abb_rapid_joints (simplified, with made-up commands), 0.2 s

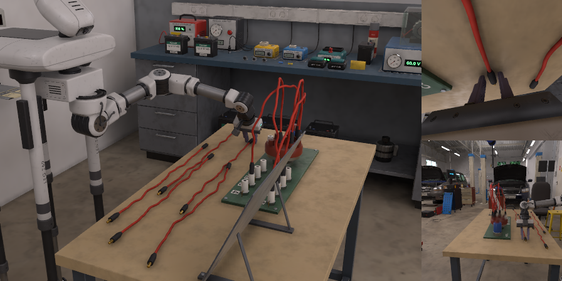R joints -79 104 102 83 105 84 84, 698 471 836, -1 50 -87, -100 0 2, 27. Torso joints 519. Base. Camera 1331 -1377 1566, -38 86 -35, 91 41 0
MoveAbsJ [-78.6,103.9,101.5,83.1,104.7,83.5,84.1], v10, fine, tool0;
g_MoveTo 27.2;
Set_torso [518.8];
Set_base [0.0,0.0,0.0];

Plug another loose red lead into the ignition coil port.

MoveAbsJ [-78.7,104.0,101.6,83.5,105.1,83.4,83.6], v10, fine, tool0;
g_MoveTo 0.2;
